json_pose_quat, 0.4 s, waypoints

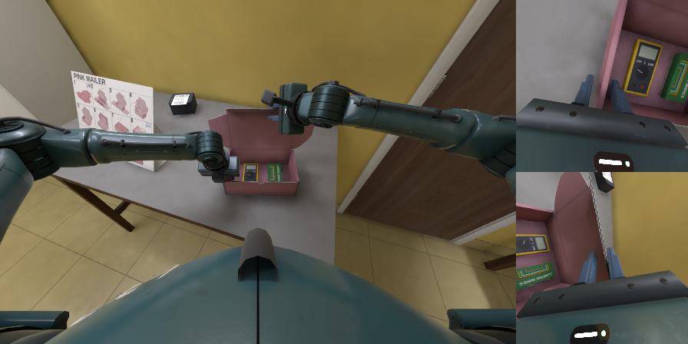R 568 -42 1088, 78 41 -48, 52 0 85, 20. L 488 109 895, 38 0 -93, -1 -100 0, 32. Base. Head 0 48. Camera 108 0 1341, 67 0 -74, 0 -100 0
{"right": {"position": [0.568, -0.042, 1.088], "rotation": [0.210, 0.532, 0.674, 0.467], "gripper": 0.020}, "left": {"position": [0.488, 0.109, 0.895], "rotation": [0.001, 0.981, -0.005, 0.192], "gripper": 0.032}, "base": [0.000, 0.000, 0.000], "head": [0.000, 0.836]}

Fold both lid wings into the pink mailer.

{"right": {"position": [0.564, -0.045, 1.093], "rotation": [0.213, 0.531, 0.672, 0.470], "gripper": 0.032}, "left": {"position": [0.489, 0.109, 0.905], "rotation": [0.002, 0.982, -0.007, 0.188]}, "head": [-0.005, 0.834]}
